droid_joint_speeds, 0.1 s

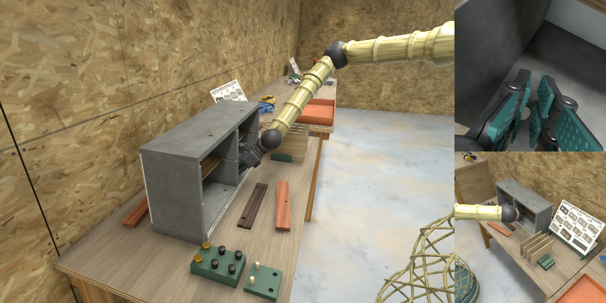R joints 83 50 56 95 16 35 -82, 848 -336 70, 71 3 -71, 4 -100 -1, 10. Torso joints 796. Base. Camera 695 654 632, 16 -90 -42, -99 -17 -1

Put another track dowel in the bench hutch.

[-0.01, 0.01, 0.02, 0.02, -0.04, 0.04, 0.02, 0.78, -0.001, 0.000, 0.000, 0.00]
